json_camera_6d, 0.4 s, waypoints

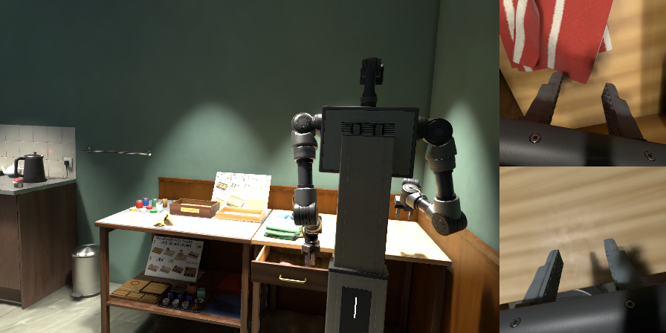R 801 263 1802, 9 83 55, 97 6 -24, 48. L 307 499 1757, 0 98 18, 60 -14 79, 46. Base. Camera 1423, 3 -99 -12
{"right": {"position": [0.801, 0.263, 1.802], "rotation": [0.237, -0.558, 0.795, 0.968, 0.062, -0.245], "gripper": 0.048}, "left": {"position": [0.307, 0.499, 1.757], "rotation": [-0.800, -0.110, 0.590, 0.600, -0.139, 0.788], "gripper": 0.046}, "base": [0.000, 0.000, 0.000]}

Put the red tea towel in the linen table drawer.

{"right": {"position": [0.801, 0.263, 1.802], "rotation": [0.237, -0.558, 0.795, 0.968, 0.062, -0.245], "gripper": 0.048}, "left": {"position": [0.304, 0.539, 1.763], "rotation": [-0.800, -0.110, 0.590, 0.600, -0.139, 0.788], "gripper": 0.046}, "base": [0.000, 0.000, 0.000]}
